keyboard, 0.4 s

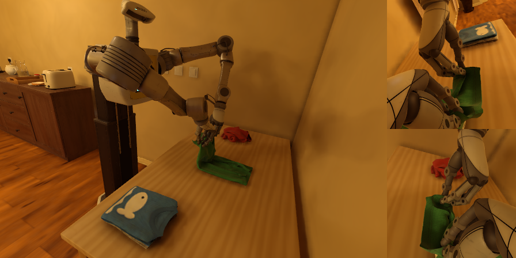R 65 404 793, -21 97 10, 80 11 59, 0, tips 18 46 132, 26 58 136, 6 59 134, -11 53 131. L 121 402 899, -21 97 11, -1 -11 99, 0, tips 18 -48 133, 29 -60 136, 6 -61 136, -12 -54 131. Base. Camera 1313, 3 39 92, 100 -8 0

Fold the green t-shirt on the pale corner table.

R> d38 r3 s19 e4 j4 L> d34 r3 s17 i2 q4 j3
